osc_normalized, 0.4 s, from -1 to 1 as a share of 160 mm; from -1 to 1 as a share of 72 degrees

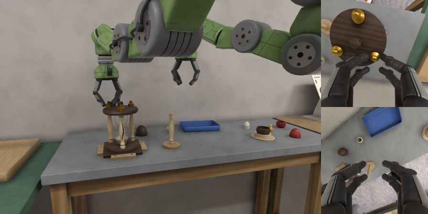R 543 -194 262, 0 0 -100, -80 -60 0, 37, tips 18 -27 147, 18 26 147, -18 26 147, -18 -26 147. L 665 114 189, 0 0 -100, 27 96 0, 23, tips 18 20 147, 18 -20 147, -18 -19 147, -18 19 147. Base. Camera -131 440 334, 79 -58 -20, -60 -80 -1

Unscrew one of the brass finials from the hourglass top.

[0.000, 0.000, 0.000, 0.000, 0.000, 0.000, 0.41, 0.000, 0.000, 0.000, 0.000, 0.000, 0.000, 0.000, 0.000, 0.000, 0.000, 0.000, 0.000, -0.003, -0.019, -0.011, 0.000, 0.001, -0.135, 0.91, 0.000, -0.023, -0.010, 0.000, 0.033, -0.013, 0.000, 0.032, -0.012, 0.000, -0.032, -0.012, 0.000, 0.000, 0.000]
